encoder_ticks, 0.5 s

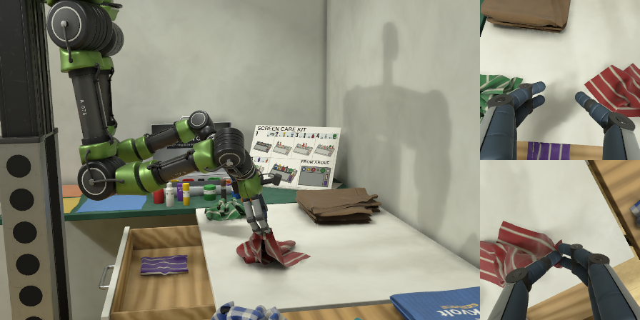R joints 24 0 110 42 -93 94, 509 -324 935, 26 -7 -96, -41 -91 -4, 0, tips 0 -8 145, 12 6 147, -12 5 146. L joints -11 -8 119 35 -76 91, 512 91 962, 53 0 -85, 0 -100 0, 45, tips 0 32 145, 12 -30 147, -12 -30 147. Torso joints 699. Base. Camera 284 -1568 1326, 13 98 -17, 99 -14 -2
2321,2048,3301,2529,990,3113,0,0,-8,145,12,6,147,-12,5,146,1927,1956,3405,2448,1187,3085,45,0,32,145,12,-30,147,-12,-30,147,699,0,0,2048

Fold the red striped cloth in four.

2252,2006,3347,2508,1030,3163,1,0,23,124,12,-20,131,-12,-19,132,1926,1956,3405,2448,1187,3085,45,0,32,145,12,-31,147,-12,-30,147,699,9,-37,2048
